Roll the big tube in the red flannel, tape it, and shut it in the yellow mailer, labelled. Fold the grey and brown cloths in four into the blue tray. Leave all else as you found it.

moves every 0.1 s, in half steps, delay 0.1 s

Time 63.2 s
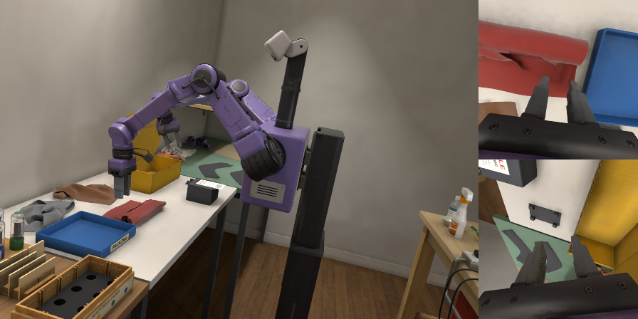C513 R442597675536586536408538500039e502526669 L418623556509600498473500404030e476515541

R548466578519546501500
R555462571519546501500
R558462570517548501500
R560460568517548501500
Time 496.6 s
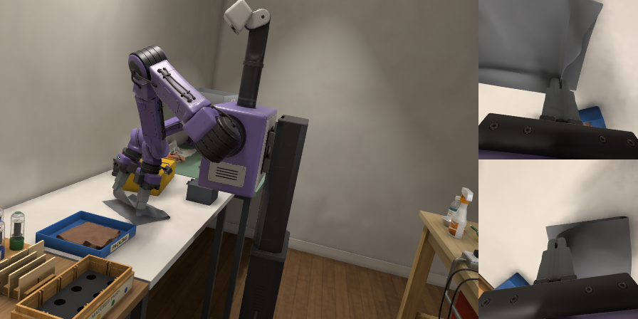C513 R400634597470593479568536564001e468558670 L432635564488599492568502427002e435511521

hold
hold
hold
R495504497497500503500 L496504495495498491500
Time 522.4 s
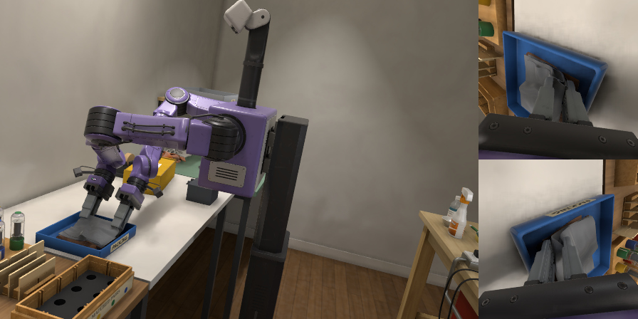C513 R424638525482579441482439423017e443543623 L397637532489579440519561577018e418554493

R501494516533500492500e516424426 L504494513533500492500
R503484518538500493500e515446452 L503482518537500491500
R506472519539500491504e512464469 L504470520539500491504
R507452517541500490500e512466484 L504452520541500490500
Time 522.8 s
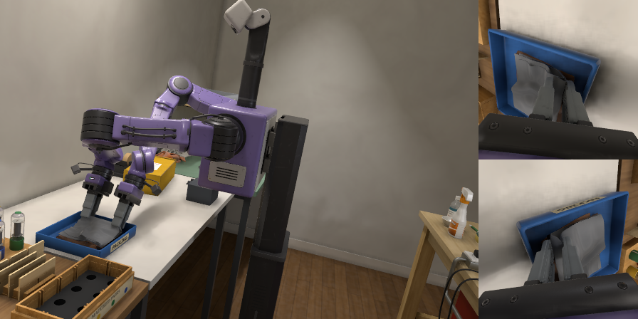C513 R424637527485588456480454414017e445531612 L398636534493589454521546586019e419554485

R507438517540500488500e511470486 L505440515539500491500
R507438508533500490500 L503440510533500492500
R504446501523500493505 L502448501524500495504e516490447
R502450493517500495500 L500450494515500495500
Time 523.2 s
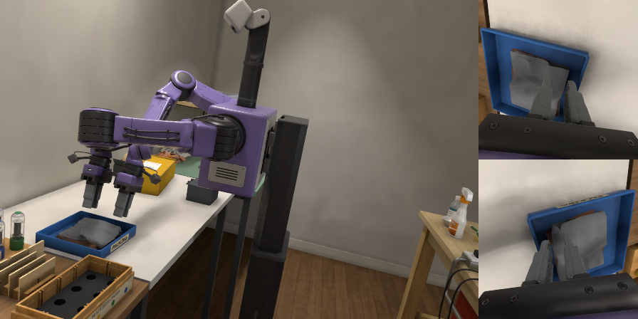C513 R425628529490596474478472407026e447526609 L398628536497596473523527593026e421552474

R499446490513500496500 L497446490513500496503
R497440488513500496500 L494440487513500496500
R498438486513500496503 L496438487513500496500
R498444486513500496500 L498444486512500497500
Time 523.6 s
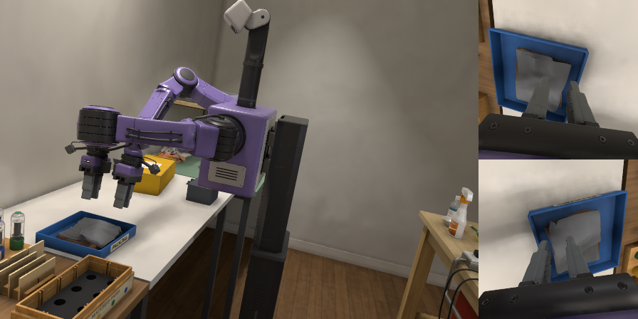C513 R425620528492598481477480405029e449523607 L398620534499598480523519595029e424549468

R499456488e506490486 L499456490510500497500
R498472494508500498500e502496493 L500472494
R499486498
R500494500502500499500
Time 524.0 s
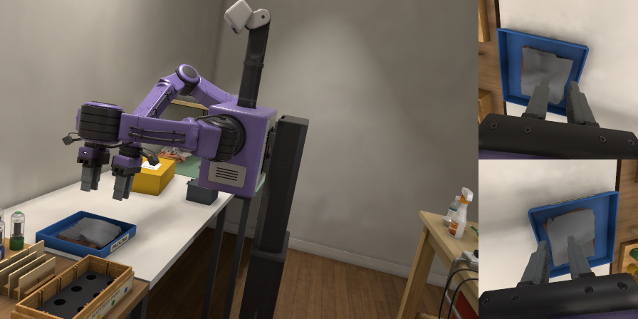C513 R424613526493599487477486404029e450521605 L398613533500599486524514596029e426546463

hold
hold
hold
R505488515502500499506 L505492494500498500504
R508476535504498499516 L507484489502498499509e508500485
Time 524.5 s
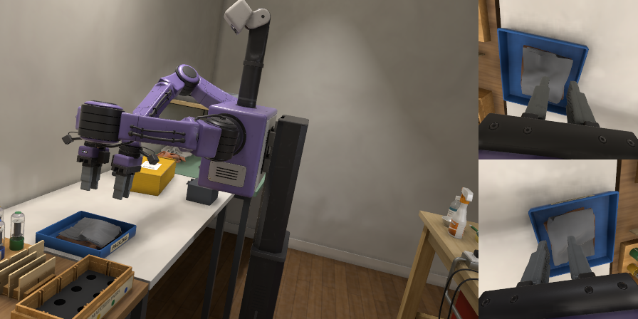C513 R424613526494599487477486404029e450521605 L398612533500599486524514596029e426546463

R516456562508496498500 L515470481504498501500e518496468
R522440581509496495511 L521460473504498501506
R528430596511494495500 L524452470506496500500
R530424602512494492510e531448585 L526450467506496500505
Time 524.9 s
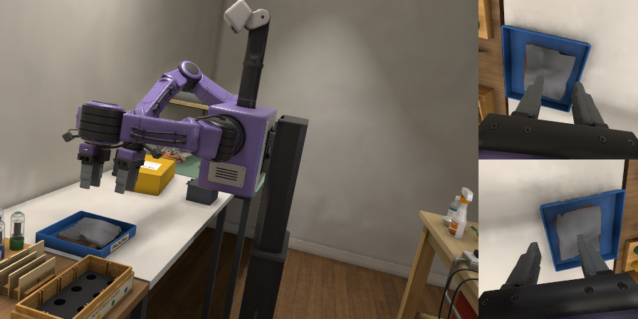C513 R426608533494599490478489403056e452516610 L399609530500599487523513597044e428545459

R531424605514494492500e536452585 L526450467
R531424605514494492505e540456586 L527450465504496499506
R530432610e545462589 L527450465504496499500
R529442612509496495500e551468595 L527450465506496498505
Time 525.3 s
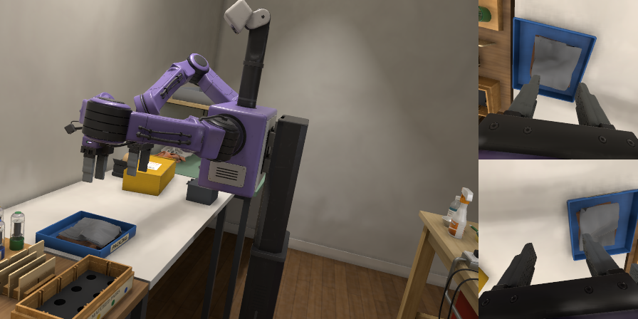C513 R430596549498600496481495402071e457508624 L403601525500600490521510597055e433542452

R529452619e555476602 L528450467506496500500
R528462623506498498504e561484607 L526450467506496500506
R527466626e566492610 L526448467504496501500
R527468626e572500610 L525448465504496499506
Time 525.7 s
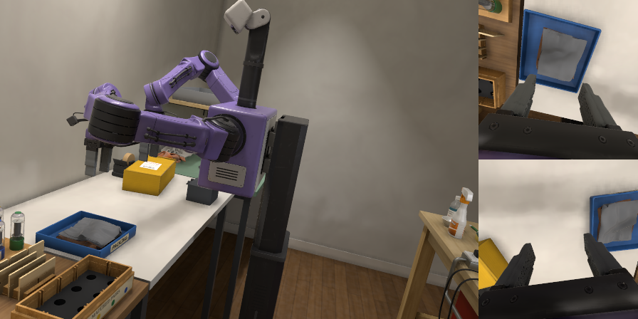C513 R435588566499600499482499402075e465504639 L407594520500600494519506598066e439540446

R527468626e580508608 L526448467506496498500
R529468625501500498504e586516606 L525450465506496498505
R527470626e591524602 L528450467506496498500
R526470622e592530594 L525450465504496501503
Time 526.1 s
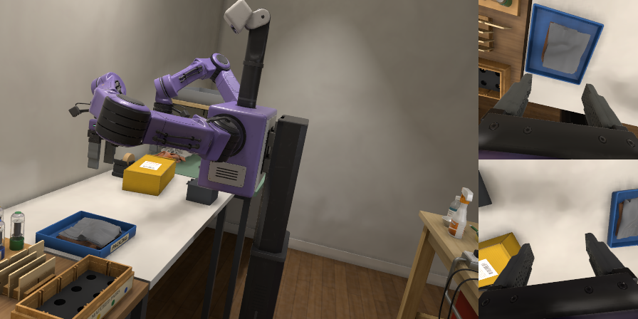C513 R439583585499600499483499402079e477504656 L411586515500600497516503599077e445539440

R523474606e583532577 L523456470504498501500
R519480584 L518466476
R512488555 L512478484502498499500
L506490492
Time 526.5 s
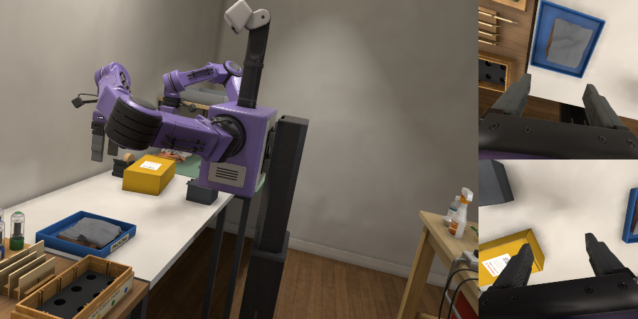C513 R442579602500600499483499402079e490509670 L415579510499600500515500599080e451539436

hold
hold
hold
hold
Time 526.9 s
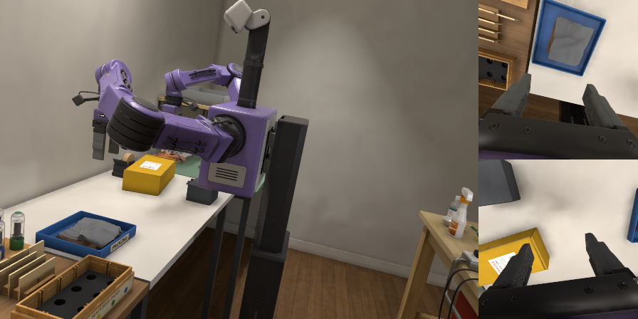C513 R443578605500600500483500402079e493510672 L416577509500600500514500599080e452539435

hold
hold
hold
hold
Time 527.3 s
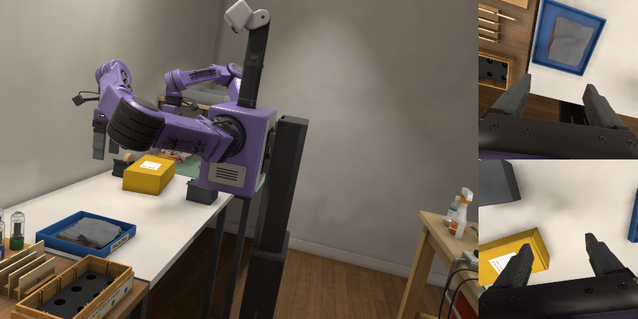C513 R443578606500600500483500402079e493510672 L416577509500600500514500599080e452539435

hold
hold
hold
hold
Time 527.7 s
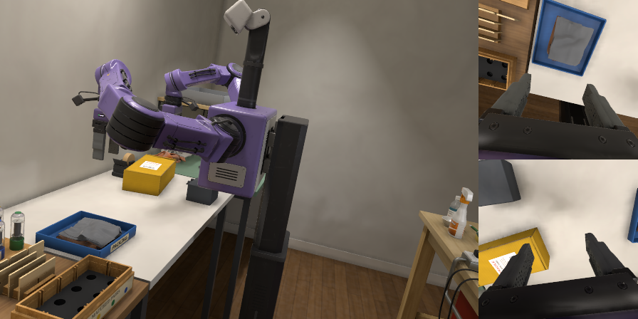C513 R443578606500600500483500402079e493510672 L416577509500600500514500599080e452539435

done
